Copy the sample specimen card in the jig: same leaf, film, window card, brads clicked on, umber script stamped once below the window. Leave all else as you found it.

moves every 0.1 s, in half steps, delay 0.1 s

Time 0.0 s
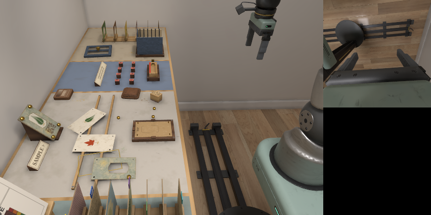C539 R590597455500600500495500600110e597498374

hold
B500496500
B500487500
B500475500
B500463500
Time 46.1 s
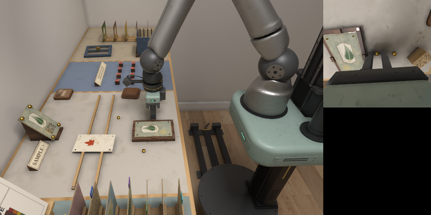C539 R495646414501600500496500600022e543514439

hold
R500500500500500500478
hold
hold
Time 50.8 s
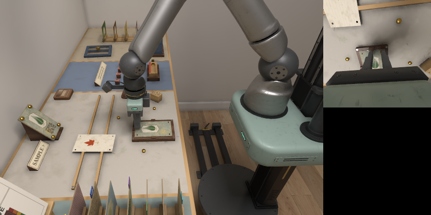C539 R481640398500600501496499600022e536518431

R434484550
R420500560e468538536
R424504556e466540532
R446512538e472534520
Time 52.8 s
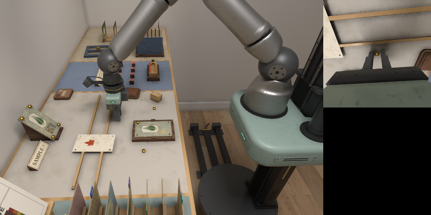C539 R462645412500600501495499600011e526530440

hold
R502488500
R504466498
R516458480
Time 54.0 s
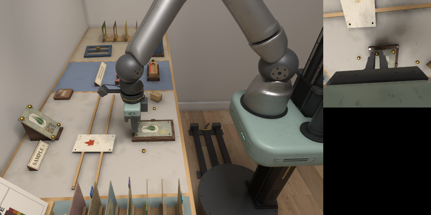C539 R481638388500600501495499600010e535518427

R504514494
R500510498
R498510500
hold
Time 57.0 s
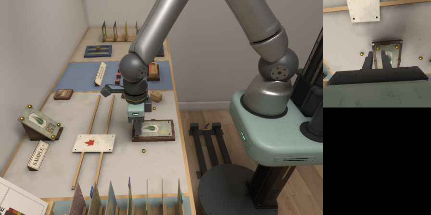C539 R484636383500600500495500600022e536516426

R522508436
R512520464
R504518486
R502510496
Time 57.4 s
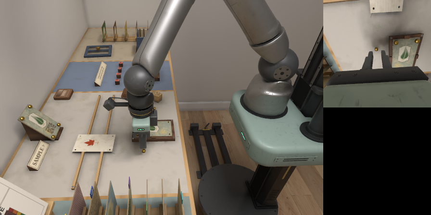C539 R488638372500600501495499600022e535517418

hold
hold
hold
R500516500
R500532500498502500500
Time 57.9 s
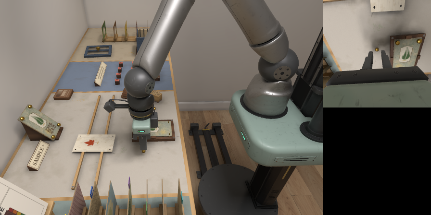C539 R488639372500600501495499600022e534517418

R500534500
R500524500
R500514500
hold
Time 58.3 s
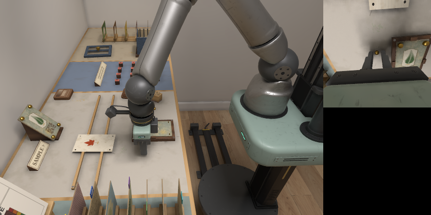C539 R488645372500600500496500600022e531520417

R500500500
hold
R500500500500500500478
hold
hold
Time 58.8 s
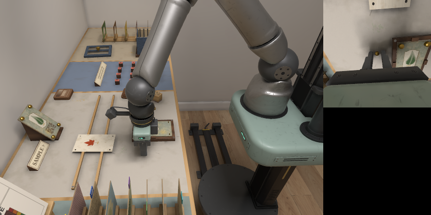C539 R488646372500600500496500600011e531520417

hold
R500496500
R504474502
R512454510
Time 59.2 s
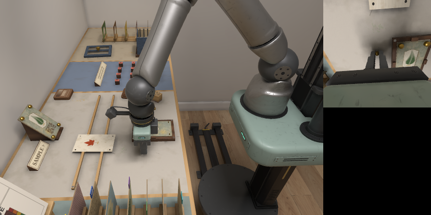C539 R489645372500600500496500600010e531520417

R540460532e548462526
R568480552e558458530
R580492560e562460524
R576498556e556466518
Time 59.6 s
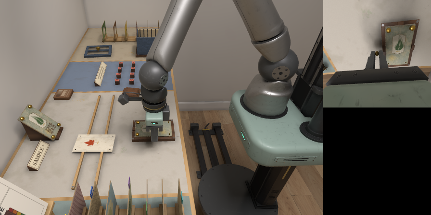C539 R499638380500600500496500600010e541512421

R554508540e534480512
R532514524
R514516510
R504512502
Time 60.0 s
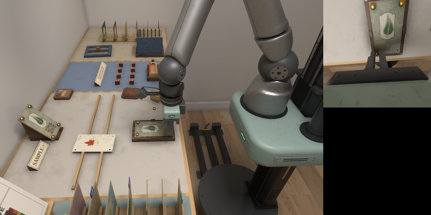C539 R510640388500600500496500600010e549508424

R500510500
R500508500
R500506500
hold
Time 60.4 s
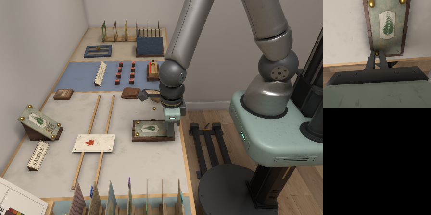C539 R510641388500600500496500600010e547508423

hold
R500502500500500500512
hold
hold
hold
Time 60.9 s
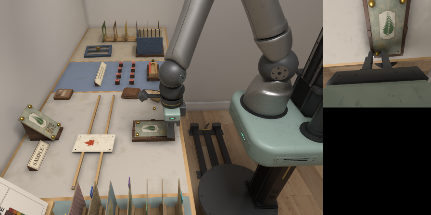C539 R510642388500600500496500600022e547509423

R500494500
R500484500
R498482508
R498490524
R498502526
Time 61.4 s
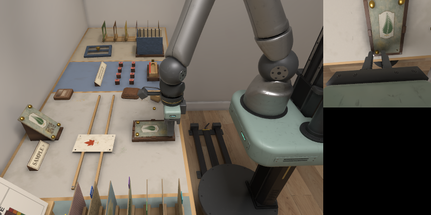C539 R510639388500600500496500600022e549507424

R500514512
R500520502
R500516500
R500518500
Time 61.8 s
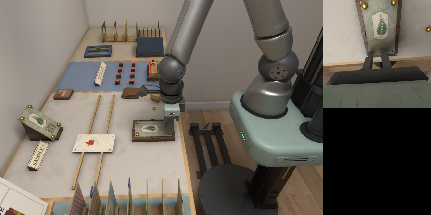C539 R509640392500600500496500600022e549508425

hold
hold
R500490504
R496468512
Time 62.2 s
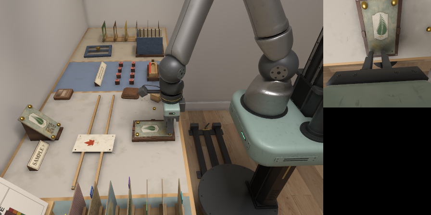C539 R509641392500600499496501600022e549508426

R482466544502496500500
R468482578502494500500
R461496598500494500500e502506554
R461500600500492500500e498512560
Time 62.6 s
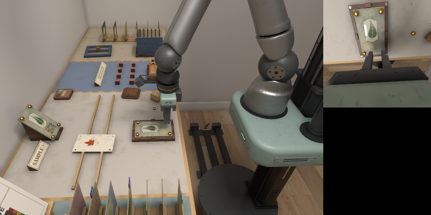C539 R506635401500600500494500600022e554506430

R461502598500492500500e498514554
R462504588500494502500e498516546
R474512562502496502500e490516534
R488520534502498500500e484514520
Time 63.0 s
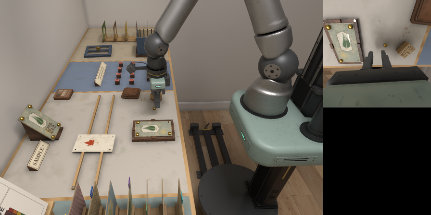C539 R497636422500600499488501599022e553509442

R496516512e488508508
Re496502500
hold
hold
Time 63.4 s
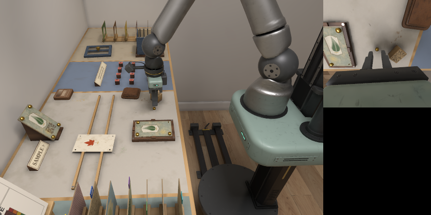C539 R496639427500600500487500599022e551511445

R500518500
R498534500
R498534500500498500500
R500524500
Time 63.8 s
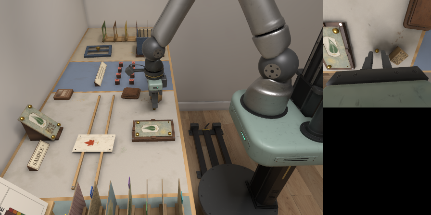C539 R495642427500600500487500599022e548513445

R500514498
hold
hold
hold
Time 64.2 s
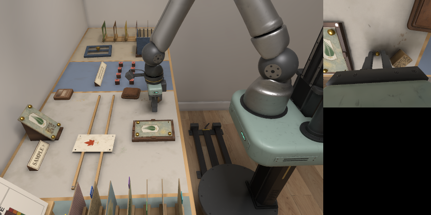C539 R495646426500600500487500599022e546515446

R502500502500500500478
hold
R500500500
hold
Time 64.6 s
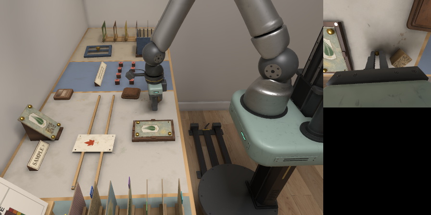C539 R495646427500600500487500599011e546514446

R500486496
R504460492
R518454472
R536470438
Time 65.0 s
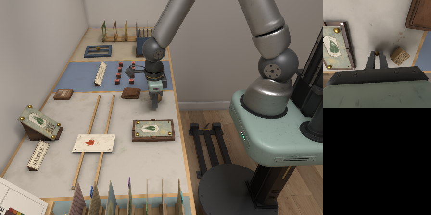C539 R496640425500600500487500599011e549512445

R546488414
R550496410
R542504426
R528512452
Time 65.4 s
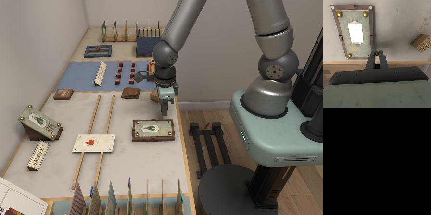C539 R506638407500600501486499599011e553507434

R514516476
R504514492
R500512498
R500510500e490508508
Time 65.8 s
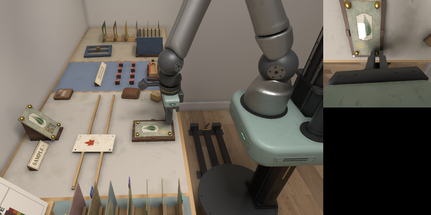C539 R509641403500600500487500599011e552507430

R500506500
hold
hold
R500502500500500500511
hold
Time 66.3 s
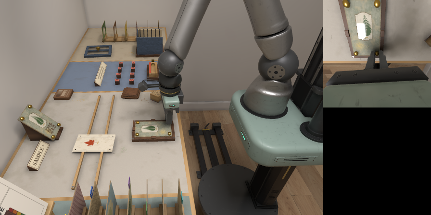C539 R509641403500600500487500599011e550508432

hold
hold
R500498500
R500490500
R500482498
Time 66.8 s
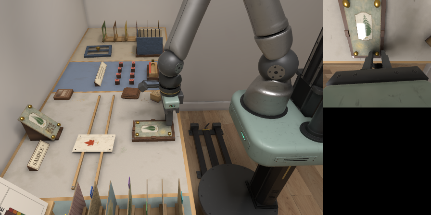C539 R509642403500600500487500599022e550508431

R502484486
R504496474
R504510480
R502518492
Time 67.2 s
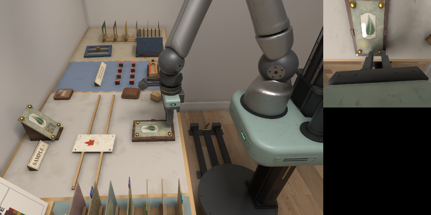C539 R509639400500600500487500599022e552507430

R500518500
R500518500
R500518500
hold
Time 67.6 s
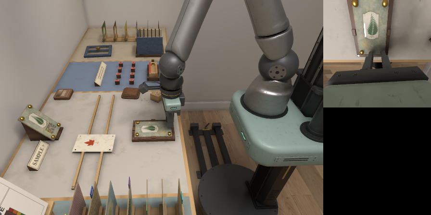C539 R509641399500600501487499599022e550507429

hold
R500490500
R500462504496502500500
R494440526498512500500
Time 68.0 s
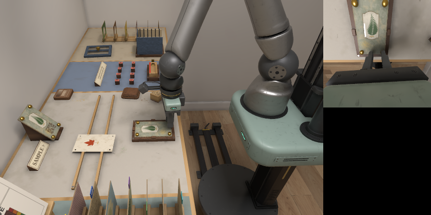C539 R509640399500600501487499599022e551507429

R484440554500526500500
R474464578500540500500
R473488594498548500500
R471498604498552500500
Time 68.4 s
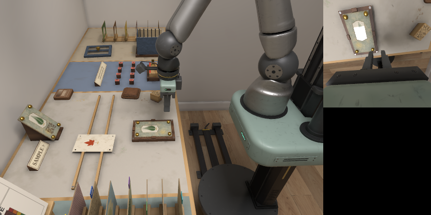C539 R506629409500600500505500600022e562502431

R473500604500552500500e496510536
R471500600502552500500e492512536
R472502592502548500500
R482510566500534500500
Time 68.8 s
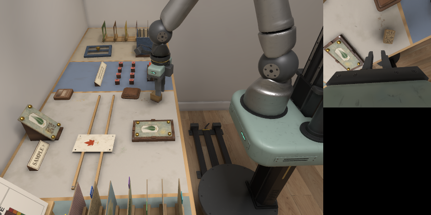C539 R500629432500600500543500590022e562504439

R490518536500518500500
R496514514
R498504502
hold
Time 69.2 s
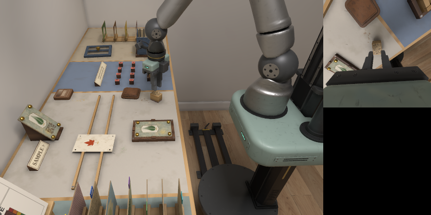C539 R497631441500600499558500581022e559506443

hold
R500512500500500500524
R500526502500498500500
R498534502
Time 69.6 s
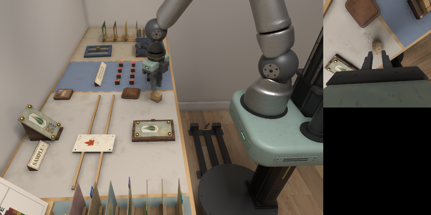C539 R497632441500600500558500581039e558507443

R498534500500498500500
R500532500
R500530500
R500518500
